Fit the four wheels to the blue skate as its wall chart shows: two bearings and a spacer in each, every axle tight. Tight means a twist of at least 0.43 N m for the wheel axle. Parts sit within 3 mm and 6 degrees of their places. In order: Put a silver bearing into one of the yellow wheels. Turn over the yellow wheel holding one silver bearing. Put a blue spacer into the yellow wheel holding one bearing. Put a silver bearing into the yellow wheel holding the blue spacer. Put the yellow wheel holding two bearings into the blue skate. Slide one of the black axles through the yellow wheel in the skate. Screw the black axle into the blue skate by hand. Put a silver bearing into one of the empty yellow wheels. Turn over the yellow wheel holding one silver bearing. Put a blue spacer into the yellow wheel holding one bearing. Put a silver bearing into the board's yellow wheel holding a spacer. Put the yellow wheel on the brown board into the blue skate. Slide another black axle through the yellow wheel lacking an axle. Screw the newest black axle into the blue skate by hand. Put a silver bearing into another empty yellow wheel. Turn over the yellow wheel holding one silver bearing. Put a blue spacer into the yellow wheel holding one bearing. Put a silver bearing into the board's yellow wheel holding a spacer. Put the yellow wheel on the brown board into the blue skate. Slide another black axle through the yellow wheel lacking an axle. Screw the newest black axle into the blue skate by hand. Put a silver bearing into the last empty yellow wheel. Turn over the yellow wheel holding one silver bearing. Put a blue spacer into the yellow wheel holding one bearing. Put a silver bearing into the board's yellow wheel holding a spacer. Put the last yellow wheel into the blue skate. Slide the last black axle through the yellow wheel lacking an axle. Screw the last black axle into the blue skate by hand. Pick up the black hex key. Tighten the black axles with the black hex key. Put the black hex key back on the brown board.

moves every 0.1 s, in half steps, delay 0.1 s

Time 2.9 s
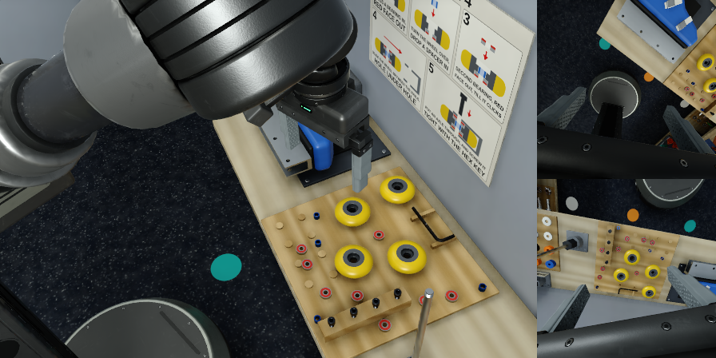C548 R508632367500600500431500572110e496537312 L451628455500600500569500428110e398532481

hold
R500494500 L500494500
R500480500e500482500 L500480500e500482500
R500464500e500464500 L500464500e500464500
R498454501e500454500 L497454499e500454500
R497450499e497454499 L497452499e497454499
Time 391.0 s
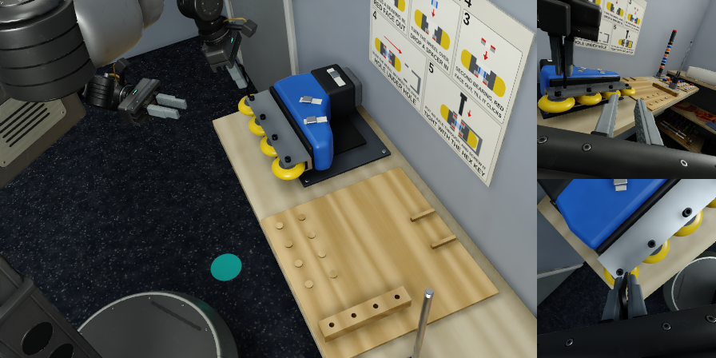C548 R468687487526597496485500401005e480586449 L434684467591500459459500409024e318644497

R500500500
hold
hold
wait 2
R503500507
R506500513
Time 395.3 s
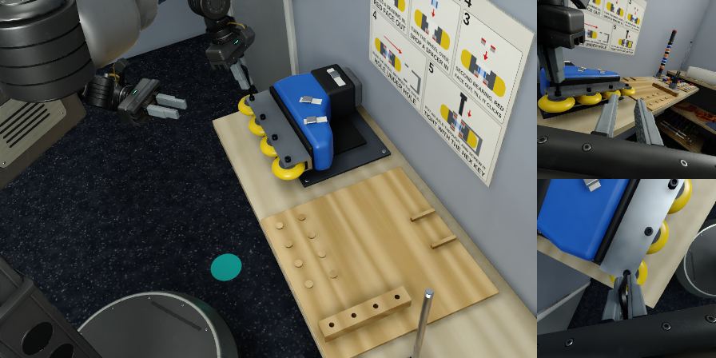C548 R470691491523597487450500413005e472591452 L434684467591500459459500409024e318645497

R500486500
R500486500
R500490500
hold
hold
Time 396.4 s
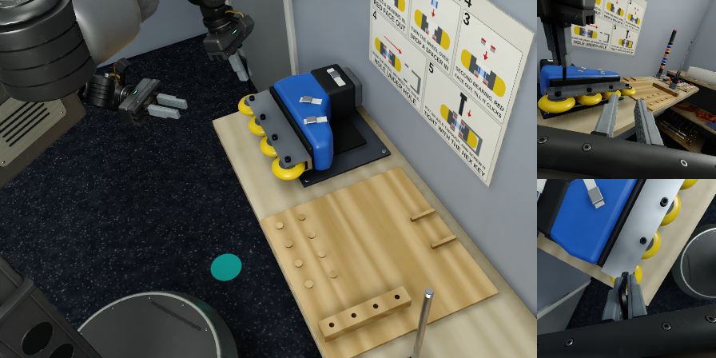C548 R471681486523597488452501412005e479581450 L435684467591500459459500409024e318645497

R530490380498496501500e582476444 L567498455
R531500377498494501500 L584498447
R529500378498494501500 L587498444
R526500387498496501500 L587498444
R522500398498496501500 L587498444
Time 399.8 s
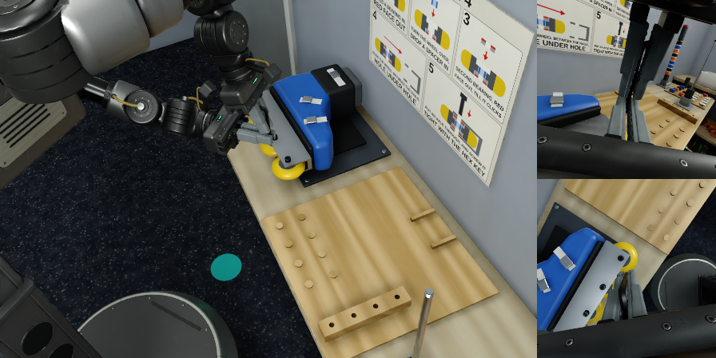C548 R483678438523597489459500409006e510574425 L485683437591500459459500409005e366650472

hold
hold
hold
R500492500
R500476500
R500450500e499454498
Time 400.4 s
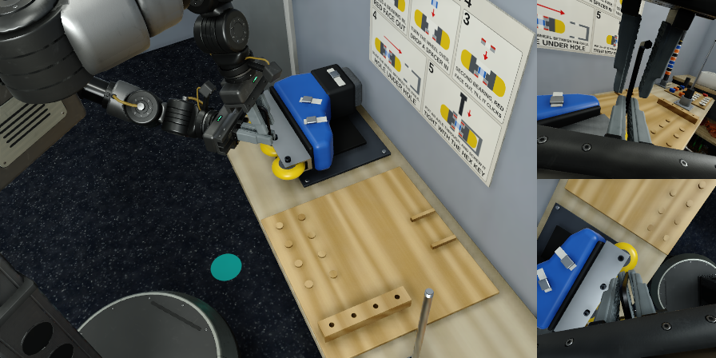C548 R483676438523597489459500409018e510573425 L485683437591500459459500409005e366650472

R497424499e497426497
R498424501502494499500e497426493
R501442502504486500500e503446483
R506468504510466502500e518472468 L500500500487500506500
R512488508520436506500e540496436 L502500499467500515500
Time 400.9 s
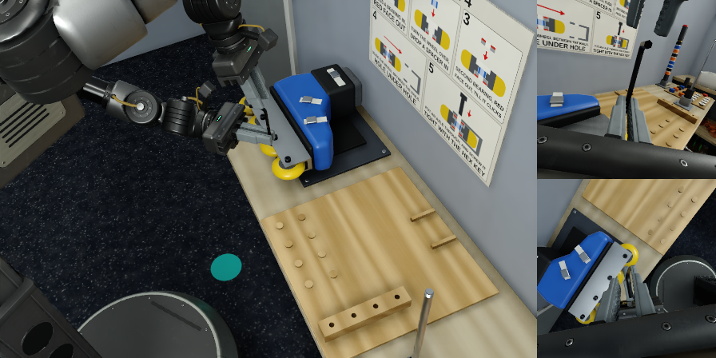C548 R483660438524597494467503406018e510558423 L485683437591500459459498409005e366650472

R513498510526420510500 L501500497450500525500
R512500508525420513500 L501500497437500530500
R512500508523424516500 L500500500431500531500
R510502509519428518500 L500500500431500531500
R512500512518428520500 L498500501429500532500
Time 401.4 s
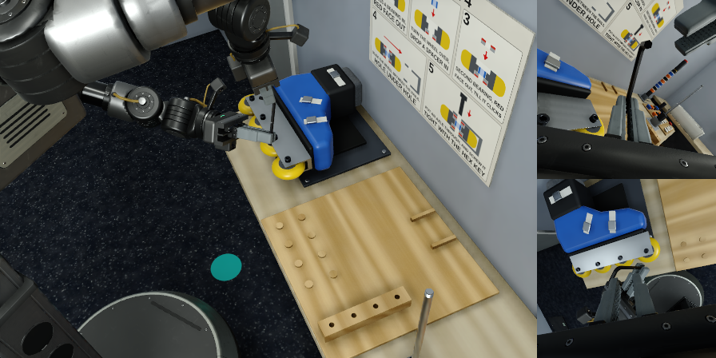C548 R486659440504596526534523409018e525563394 L485683436591500460467442425005e364652468

R512500512517426523500e514528389 L498498501429500532500e498508486
R512506512515420528500e508520429 L498500501421500535500
R512514512511418530500e502516484 L501498502416500537500
R511540510507436525500 L501500502431500531500
R508570508503460516500 L501500502456500520500
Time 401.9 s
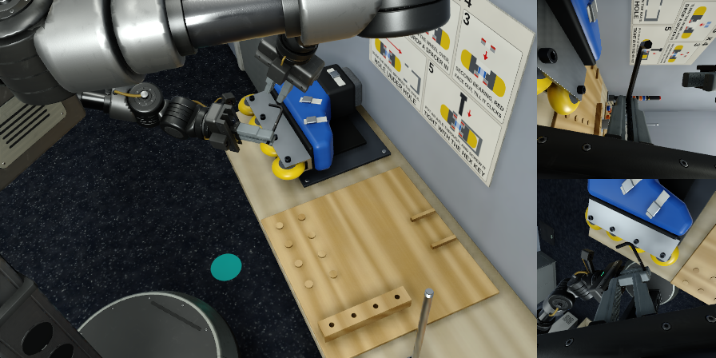C548 R489661443462589525576546455018e529570371 L485683436591500459494401485005e363655463

R502580504501480508500 L498500501478500510500
R498574501
R492556501
R487542506
R487530506
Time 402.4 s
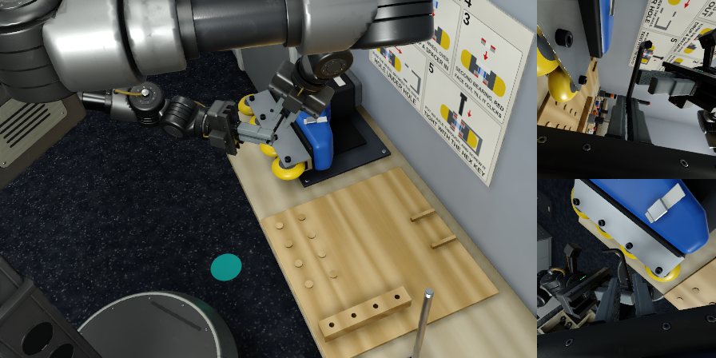C548 R489680444454586520579551465018e528581380 L485683436591500459500400500005e363656461

R490518507499500498482
R495508502
L500500500
hold
hold
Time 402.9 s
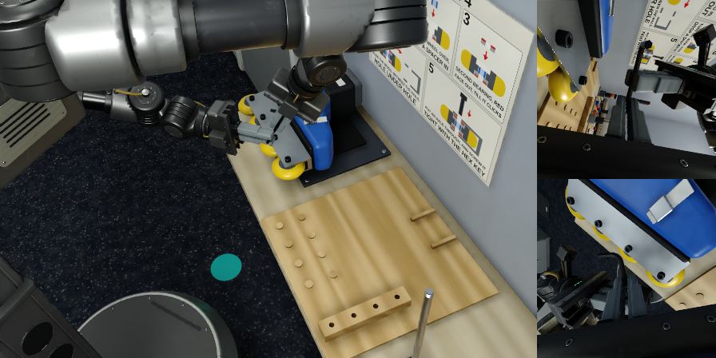C548 R487684445454587520579550465006e528584383 L485683436591500459500400500005e363656461

hold
hold
hold
L500500500500500500519
hold
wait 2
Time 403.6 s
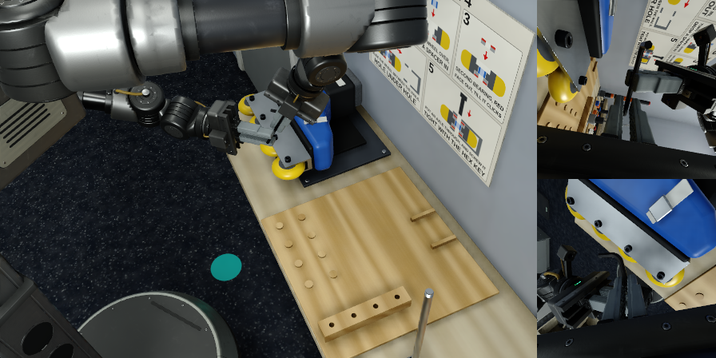C548 R487684445455587520579550465005e528584383 L485683436591500459500400500018e363655461

hold
hold
L480498509
R502500499501502502500 L458498519
R510498493500512500500 L431500533
R525498482500526500500 L412500544
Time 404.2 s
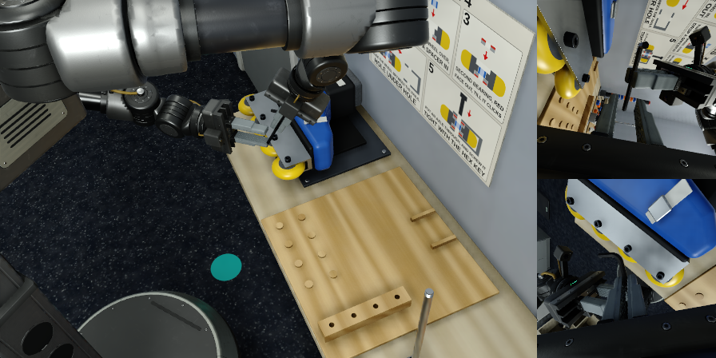C548 R487684445454586520579550465005e528584382 L481683438591500459500400500024e358657463

R548500465500548500500e507498418 L399502554e398512541
R568500452500566500500e504496391 L396500562499500498500e398504546
R579500445502576499500e497498381 L400502564e402498541
R583500441502582499500e490498384 L402502566e408492539
R584498443500582500500 L406502564e417486535
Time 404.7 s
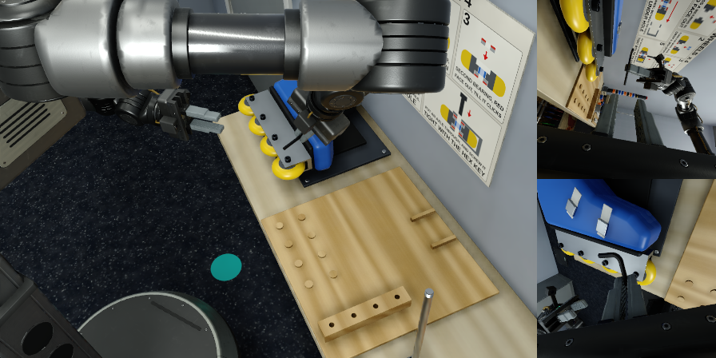C548 R502684435469587539553550431005e529584359 L455683453592500460500400500024e331660473

R586498442500582500500 L412502559e425482529
R584500443500582500500 L436502544
R583502441500582500500 L461502526
R585514440499582498500 L483500512
R586528442499582498500
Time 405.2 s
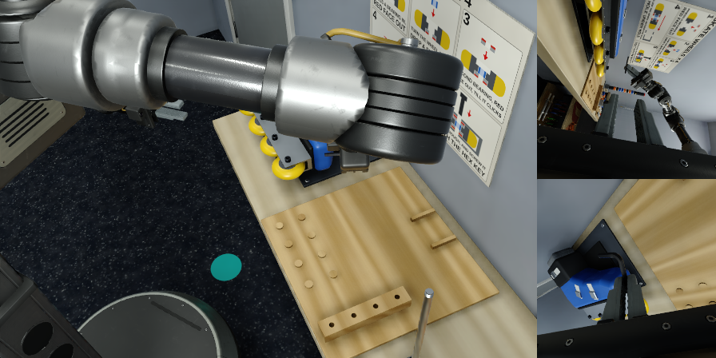C548 R525684419506587550489550414005e524582337 L435684466591500459500400500024e314656479

R586554442500582500500
R584578443500582500500
R579590445499580498500 L501500502
R570588451499574498500e510548568
R550568465499556498500
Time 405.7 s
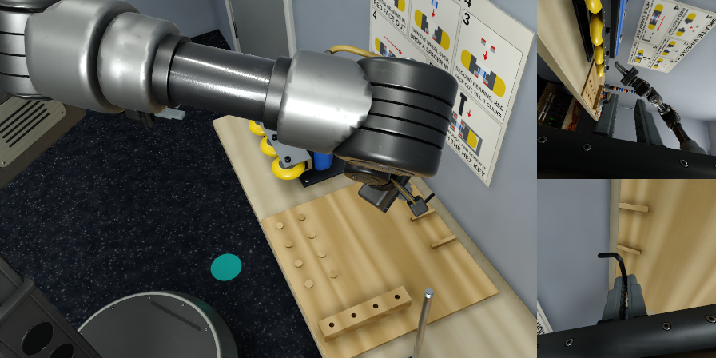C548 R548700404539587531432550446005e525589341 L434684467591500459500400500024e314656479

R530542480497534499500
R510522489498516501500
R501506497500506500500
hold
hold
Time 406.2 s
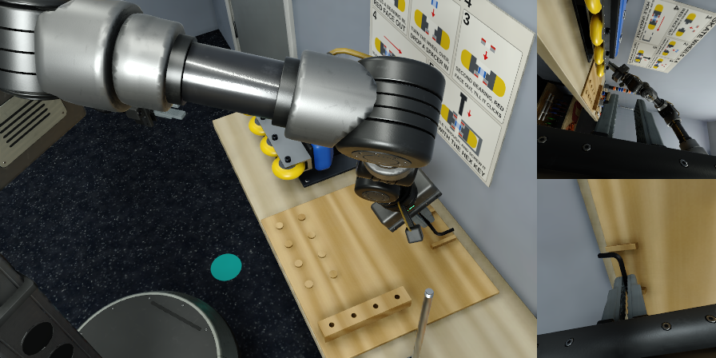C548 R556710398547586518419550469005e525596350 L434684467591500459500400500024e314656480

R500506500
R500512500
R500516500
R500516500
R498514501
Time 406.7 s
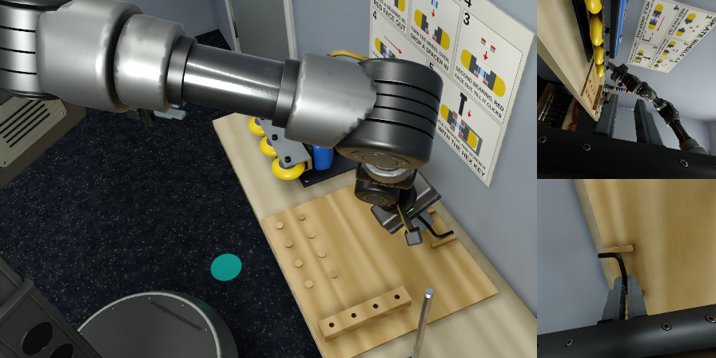C548 R556713398547587518419550469005e525597351 L434684467591500459500400500024e314656480

R498510501500500500515
R500504500500500500507
hold
hold
hold
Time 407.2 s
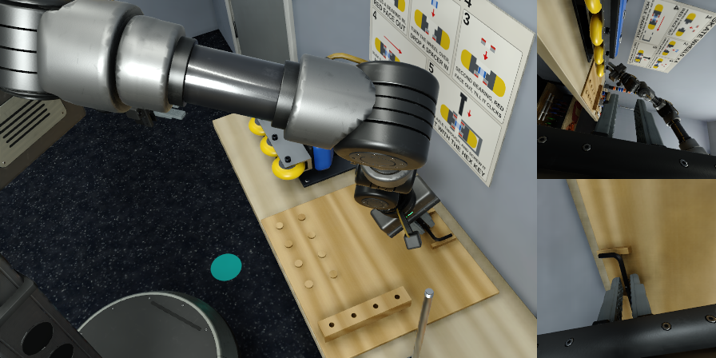C548 R556715398547587518419550469012e525599352 L434684467591500459500400500024e314656480

hold
R495488498
R487474495
R478458490498500505500
R468448488496500511500
R464442488492500521500
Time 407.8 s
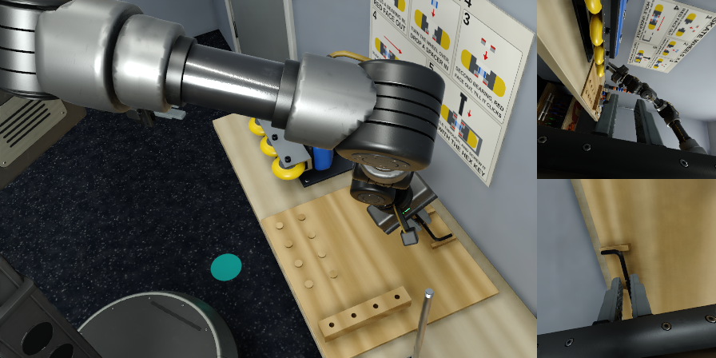C548 R553710397545587517418549469012e525595348 L434684467591500459500400500024e314656479

R461442487489498529540
R463446486487500534540
R463448486484500538540
R465450485484500538540
R466452487487500534535
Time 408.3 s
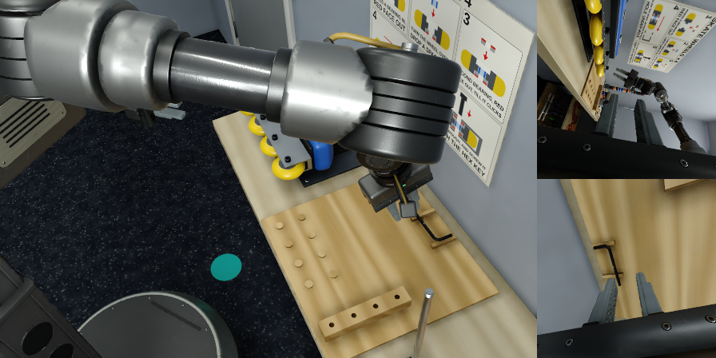C548 R543695393521597508409523464035e525585341 L434684467591500459500400500024e314656480

R474464490488502527500
R484476494493502518500e505484511
R492488497496500511500e503488507
hold
hold
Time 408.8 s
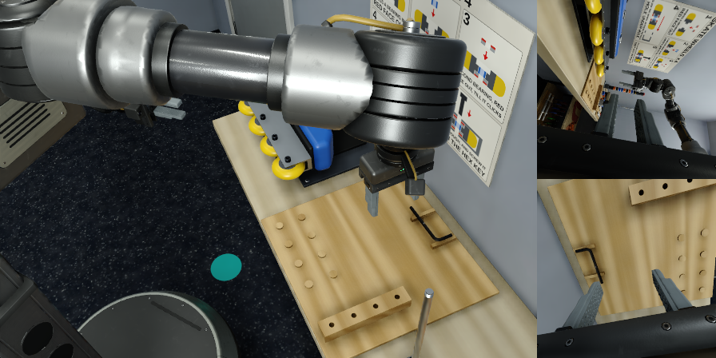C548 R538686391500600500407500464070e526580342 L434684467591500459500400500024e314656480

hold
hold
hold
hold
hold
